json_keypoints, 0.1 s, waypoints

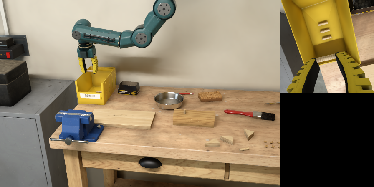R -67 -381 166, -14 0 -99, 1 100 0, 38. Base. Camera 1429 207 731, -89 -20 -40, -20 98 -4
{"arm": {"points": [-50.3, -381.1, 284.8, -67.3, -409.9, 165.9, -66.9, -351.7, 166.0]}, "base": [0.0, 0.0, 0.000]}

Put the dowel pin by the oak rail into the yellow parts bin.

{"arm": {"points": [-50.6, -380.7, 264.6, -66.9, -408.0, 145.6, -67.3, -352.8, 145.8]}, "base": [0.0, -0.5, 0.000]}
